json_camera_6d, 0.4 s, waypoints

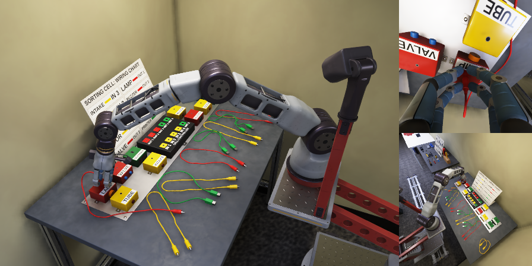R -350 176 1219, -21 79 58, -3 59 -81, 5, tips 18 -11 147, 18 10 147, -18 12 146, -18 -12 146. Base. Camera 930, -2 -80 -60
{"arm": {"position": [-0.350, 0.176, 1.219], "rotation": [0.978, 0.184, 0.098, -0.030, 0.590, -0.807], "gripper": 0.005, "thumb": [0.018, -0.011, 0.147], "index": [0.018, 0.010, 0.147], "middle": [-0.018, 0.012, 0.146], "ring": [-0.018, -0.012, 0.146]}, "base": [0.000, 0.000, 0.000]}

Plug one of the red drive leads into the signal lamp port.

{"arm": {"position": [-0.349, 0.179, 1.221], "rotation": [0.981, 0.170, 0.088, -0.030, 0.590, -0.807], "gripper": 0.004, "thumb": [0.018, -0.010, 0.147], "index": [0.018, 0.010, 0.147], "middle": [-0.018, -0.011, 0.136], "ring": [-0.018, 0.012, 0.135]}, "base": [0.000, 0.000, 0.000]}
